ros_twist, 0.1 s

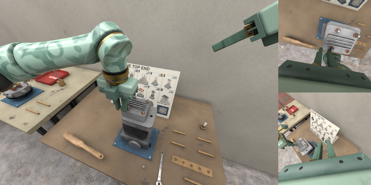R 491 -232 472, 60 40 -70, 57 -82 2, 15. L 422 63 284, -1 1 -100, -34 -94 0, 16. Base. Head 0 41. Camera 179 0 568, 75 0 -66, 0 -100 0

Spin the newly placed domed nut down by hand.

right_twist: {linear: {x: 0.000, y: 0.000, z: 0.000}, angular: {x: 0.00, y: 0.00, z: 0.00}}
right_gripper: {position: 0.015}
left_twist: {linear: {x: -0.038, y: -0.015, z: -0.001}, angular: {x: 0.00, y: 0.00, z: 0.00}}
left_gripper: {position: 0.015}
cmd_vel: {linear: {x: 0.003, y: 0.000}, angular: {z: 0.00}}
head: {pan: 0.00, tilt: 0.00}
